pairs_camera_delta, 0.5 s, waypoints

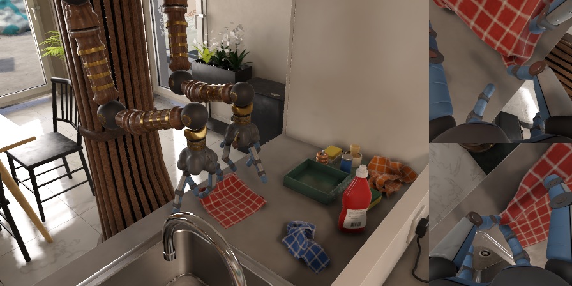R -49 167 1221, 3 88 48, 80 27 -54, 0, tips 0 -10 176, 116 0 177, 0 9 175, -115 0 177. L 101 81 1374, 2 88 48, -87 25 -41, 43, tips 0 32 179, 145 0 158, 0 -31 179, -144 0 159. Base. Camera 1686, -3 -88 -48

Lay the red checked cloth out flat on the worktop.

R: position x=+1 y=+1 z=+2 rotation rx=+0.3 ry=+3.4 rz=+2.0 thumb thumb_x=+0 thumb_y=+14 thumb_z=-9 index index_x=+0 index_y=+0 index_z=+0 middle middle_x=+0 middle_y=-20 middle_z=-14 ring ring_x=-1 ring_y=+0 ring_z=+0 | L: position x=-7 y=+1 z=-7 rotation rx=-0.3 ry=-18.0 rz=-9.8 grip=+1 thumb thumb_x=+0 thumb_y=+0 thumb_z=+0 index index_x=+1 index_y=+0 index_z=+0 middle middle_x=+0 middle_y=+0 middle_z=+0 ring ring_x=-2 ring_y=+0 ring_z=-2 | base forward=+0 left=+0 turn_left=+0.0
